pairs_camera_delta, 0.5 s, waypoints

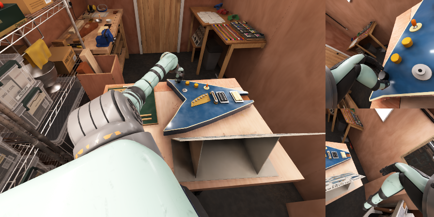R 284 -74 104, 0 66 75, 87 -38 33, 81, tips 13 -10 103, 18 89 104, 3 90 105. L 101 -179 875, 2 65 76, -58 62 -52, 30, tips 12 -18 104, 20 -61 106, 5 -60 106. Base. Head 60 49. Camera 604, 0 -66 -75

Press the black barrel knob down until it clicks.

R: position x=+0 y=+0 z=+0 thumb thumb_x=+0 thumb_y=+0 thumb_z=+0 | L: position x=-8 y=-4 z=-18 grip=+1 thumb thumb_x=+0 thumb_y=+0 thumb_z=+0 index index_x=+0 index_y=+0 index_z=+0 middle middle_x=+0 middle_y=+0 middle_z=+0 | head pan=-0.1 tilt=-0.1
